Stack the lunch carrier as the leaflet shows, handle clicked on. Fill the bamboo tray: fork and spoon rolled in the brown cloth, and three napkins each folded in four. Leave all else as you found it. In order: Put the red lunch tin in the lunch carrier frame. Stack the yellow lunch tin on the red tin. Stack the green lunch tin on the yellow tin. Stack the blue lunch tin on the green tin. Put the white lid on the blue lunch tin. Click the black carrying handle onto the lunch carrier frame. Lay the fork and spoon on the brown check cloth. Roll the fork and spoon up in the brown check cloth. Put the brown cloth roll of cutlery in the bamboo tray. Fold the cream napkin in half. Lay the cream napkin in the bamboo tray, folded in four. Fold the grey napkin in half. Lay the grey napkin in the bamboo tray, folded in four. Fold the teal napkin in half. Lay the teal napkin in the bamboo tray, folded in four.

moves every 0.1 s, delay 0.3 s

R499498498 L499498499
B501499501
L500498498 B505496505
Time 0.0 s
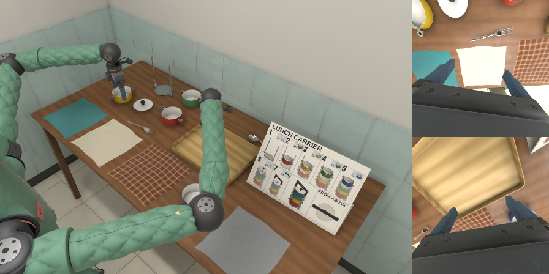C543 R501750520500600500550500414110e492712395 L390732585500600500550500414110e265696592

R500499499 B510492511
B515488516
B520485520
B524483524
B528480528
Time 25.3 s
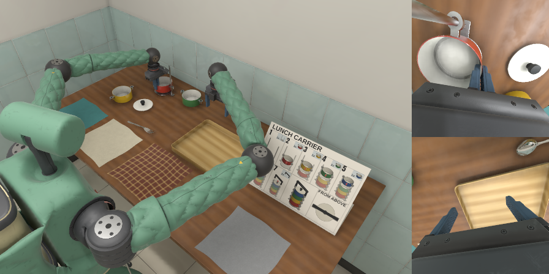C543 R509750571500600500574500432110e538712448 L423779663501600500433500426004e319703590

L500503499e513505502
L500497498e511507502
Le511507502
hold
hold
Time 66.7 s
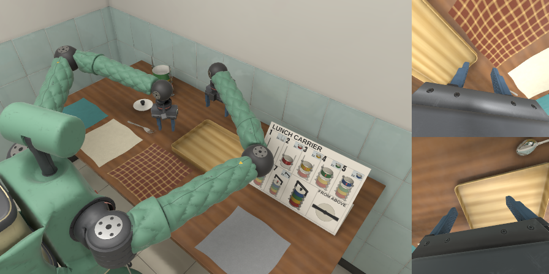C543 R509750571500600500574500432110e538712448 L451751532500600500402500518050e339685588

L514502458499510500500
L513502457500511500500
L513502457500510500500
L513501457500510500500e541501491
L514501458500510500500e541499489
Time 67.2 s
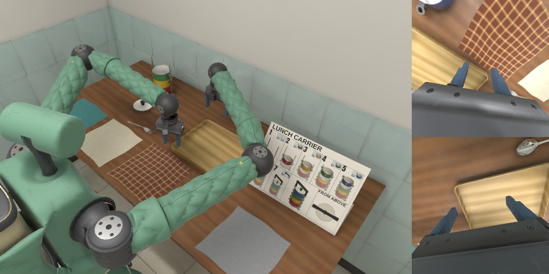C543 R509750571500600500574500432110e538712448 L459753509500600500407500538050e360684586

L514502458500511500500e542503488
L513503459500511500500e541505487
L513508461500509499500e539508487
L512514464499506499500e536511487
L509519471499503500500
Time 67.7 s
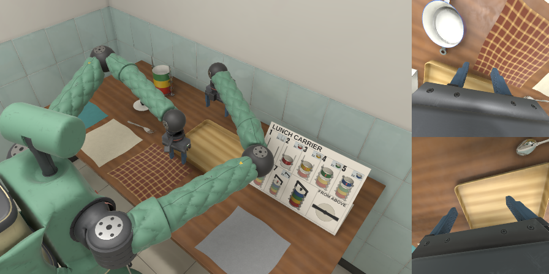C543 R509750571500600500574500432110e538712448 L466755487500600500417500555050e383682578

L506519480500501500500
L504516487
L502512490
L501507494
L500501498
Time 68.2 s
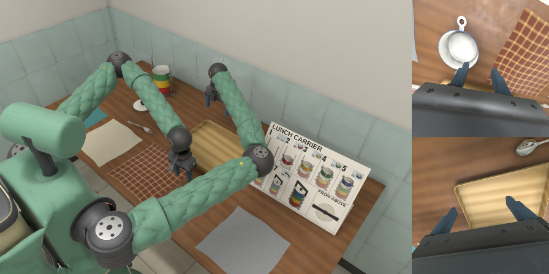C543 R510751570500600500574500432110e538712449 L471764473500600500420500560050e399686572

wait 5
L499499500
hold
hold
hold
L499500499
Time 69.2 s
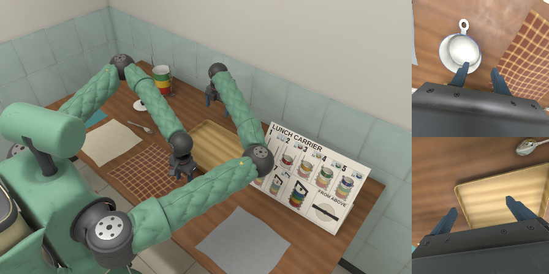C543 R510750570500600500574500432110e538712448 L472766472500600500420500560050e401688572

L499502499
L499503500
L499504500
L499505499
L499505499
L499504499
L499504499
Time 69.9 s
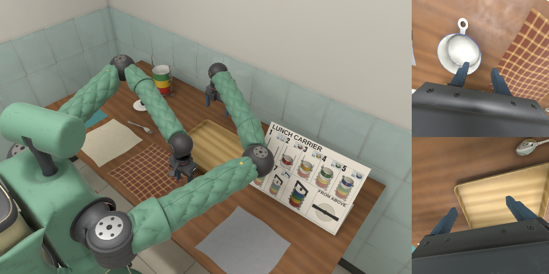C543 R510750570500600500574500432110e538712448 L472768472500600500420500560050e401689572

L499505499
L499505500
L499504500
L499504499
L499504499
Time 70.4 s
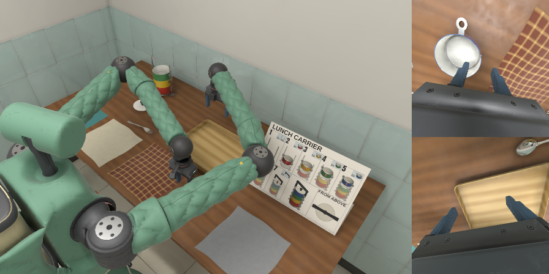C543 R510750570500600500574500432110e538712448 L472771472500600500420500560050e401691572

L499504499
L499504500
L499505500
L499505499e499505502
L499504499
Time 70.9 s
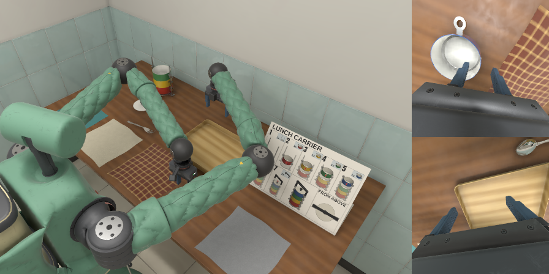C543 R510750570500600500574500432110e538712448 L471774472500600500420500560050e402693572

L499504499
L499505499
L499504499
L499504499
L499504499
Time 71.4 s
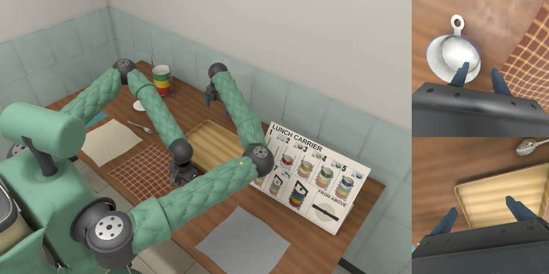C543 R510750570500600500574500432110e538712448 L471778472500600500420500560050e402695572

L499505500
L499504500500499500500
L499504499
L499504499
L499504500
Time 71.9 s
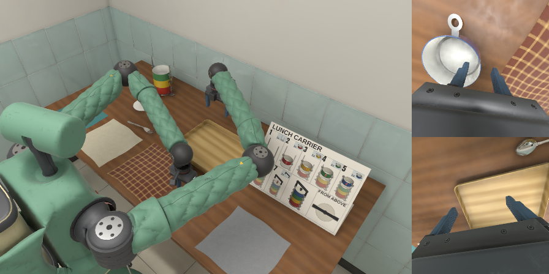C543 R510750570500600500574500432110e538712448 L471781472500600500420500560050e403697572

L500503500
hold
hold
hold
L499499499500500500460
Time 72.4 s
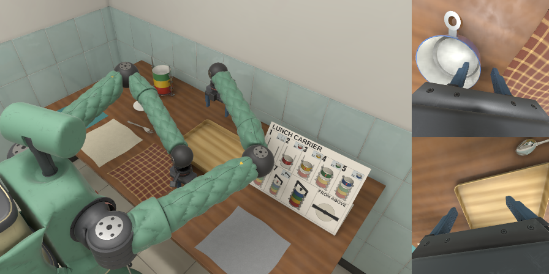C543 R510750570500600500574500432110e538712448 L471783472500600500420500560050e403698572

L499499499500500500460
L499498500500500500460
L499498500
L499499499500500500471
hold
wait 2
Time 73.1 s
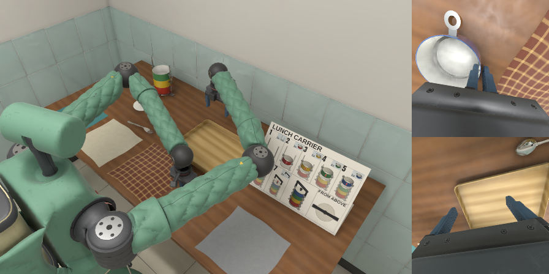C543 R510750570500600500574500432110e538712448 L471783472500600500420500560010e403698572

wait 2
L499492500
L499485500
L499477499
L499471499e494486501
L498466503e490483502
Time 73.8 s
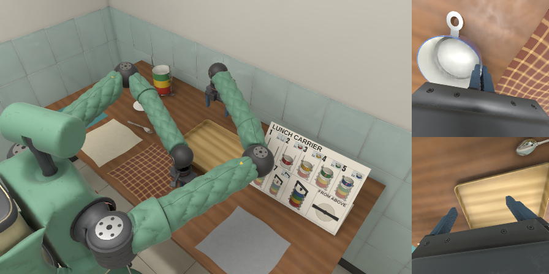C543 R510751570500600500574500432110e538712448 L471782472500600500420500560004e403698572

L496466507e485484505
L493470516500496500500
L491476524500492500500
L488482532500491500500
L486487536500490500500
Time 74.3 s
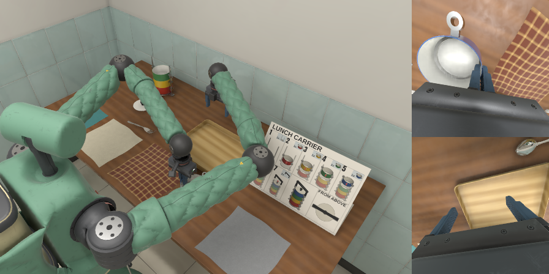C543 R510750570500600500574500432110e538712448 L470766474500600500419500559004e396686574

L486489538500490500500e458500516
L486489539500490500500e458500514
L486488539500490500500e458502513
L486488538500490500500e459503512
L486489537501490500500e461503510
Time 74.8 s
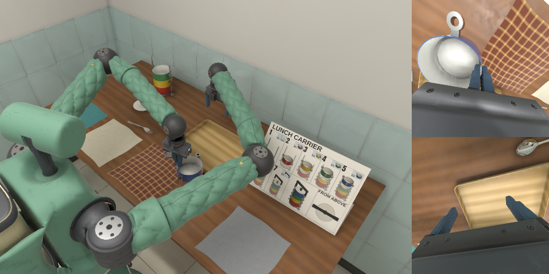C543 R509751571500600500574500432110e538712448 L464758493500600500410500544004e375684582

L486489538501490500500e462503508
L486489538500490500500e462505507
L486489538500490500500e464504505
L486489537501490500500e466504504
L487488537501490500500e468504503
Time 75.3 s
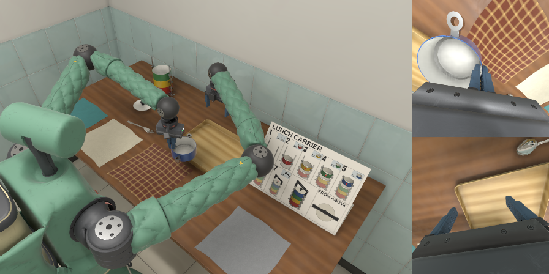C543 R509750571500600500574500432110e538712448 L456753515500600500403500525004e352683587

L487488537500490500500e470505502
L487489537500490500500e472505501
L487489537501490500500e472505501
L487489537501490500500e475505500
L487488537500490500500e477504499
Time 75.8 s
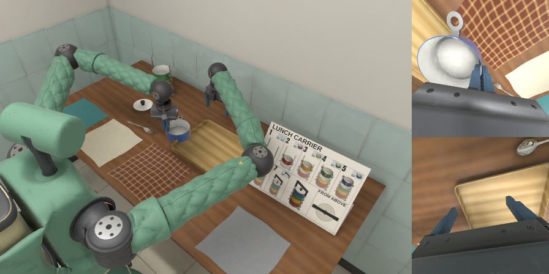C543 R509750571500600500574500432110e538712448 L448747537500600499400500506004e332684588

L486488538500490500500e477505499
L486488537501490500500e480506499
L487488538501490500500e482506499
L487489538501490500500e485503498
L487489538500490500500e485503498
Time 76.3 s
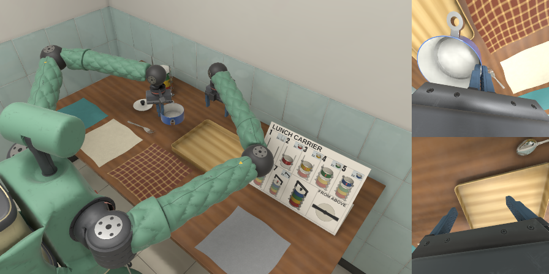C543 R509750571500600500574500432110e538712448 L441742558500600499401500487004e317685587

L486488537500490500500e487503498
L486488537501490500500
L487488537501490499500
L487488537501490499500
L487489537501490500500e495500499
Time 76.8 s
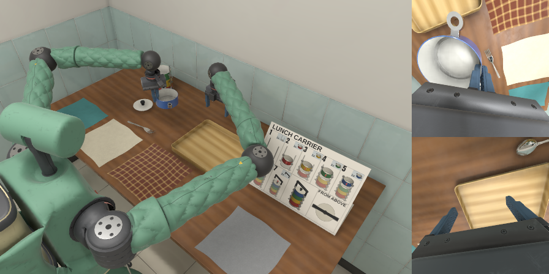C543 R509751571500600500574500432110e538712448 L433737580500600499405499468004e306686585

L486488538501490500500
L487488536500490500500
L486488537500490500500
L486488538501490500500
L486488538501490500500e504499501
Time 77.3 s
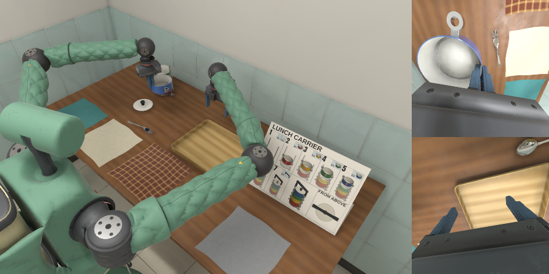C543 R509750571500600500574500432110e538712448 L427732599500600500412500452004e301686584

L487488537501490500500e506497501
L487487537501490500500e508498502
L490490538501490500500e511500503
L493492538501491500500e516499504
L498495537501494500500e522500506
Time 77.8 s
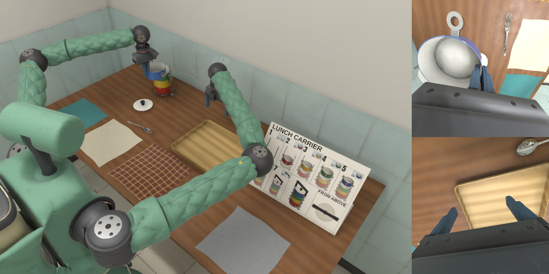C543 R509751571500600500574500432110e538712448 L418726623500600499424500435004e299686583

L503496539e528500507
L508499538e534500508
L511501537e537501508
L513502537e541501508
L513505534e541503507
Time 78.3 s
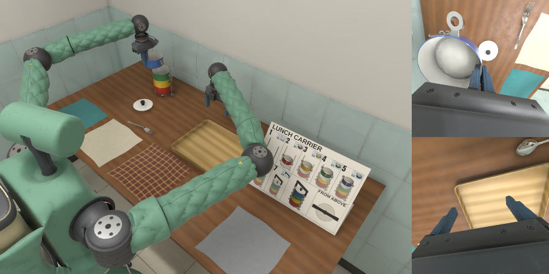C543 R509751571500600500574500432110e538712448 L417724645500600499432499426004e307685585

L509511522
L505516510
L502517502
L501513499
L500506498
